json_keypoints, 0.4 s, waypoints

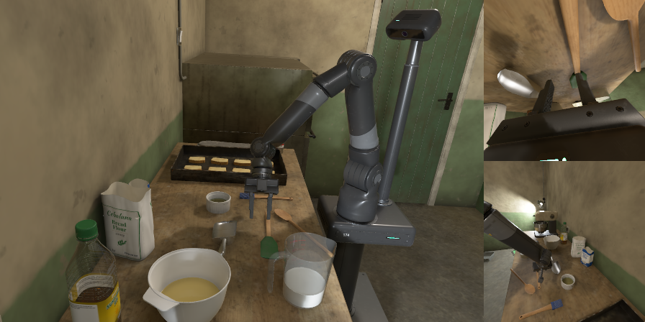R 308 -400 934, 54 0 -84, 0 100 0, 44. Camera 1284 -459 1499, -93 -1 -36, -3 100 5
{"arm": {"points": [242.9, -400.8, 1034.8, 307.8, -432.5, 933.8, 307.9, -368.3, 934.1]}}

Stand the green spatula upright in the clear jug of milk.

{"arm": {"points": [202.3, -367.4, 1034.4, 264.9, -400.7, 932.5, 266.2, -336.5, 932.5]}}
